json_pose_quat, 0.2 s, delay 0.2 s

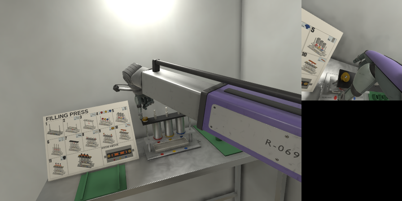R 750 309 1086, 0 0 -100, 95 -33 0, 61, tips 15 -8 122, 16 101 119, 7 36 87, -9 31 78, -18 32 70. Base. Camera 8 356 1366, 95 -12 -29, -16 -98 -14
{"arm": {"position": [0.750, 0.309, 1.086], "rotation": [0.002, -0.814, -0.581, -0.001], "gripper": 0.061, "thumb": [0.015, -0.008, 0.122], "index": [0.016, 0.101, 0.119], "middle": [0.007, 0.036, 0.087], "ring": [-0.009, 0.031, 0.078], "little": [-0.018, 0.032, 0.070]}, "base": [0.000, 0.000, 0.000]}

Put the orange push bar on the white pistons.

{"arm": {"position": [0.760, 0.278, 1.152], "rotation": [0.001, -0.803, -0.596, 0.000], "gripper": 0.041, "thumb": [0.015, 0.010, 0.122], "index": [0.016, 0.092, 0.121], "middle": [0.007, 0.036, 0.086], "ring": [-0.009, 0.031, 0.077]}}
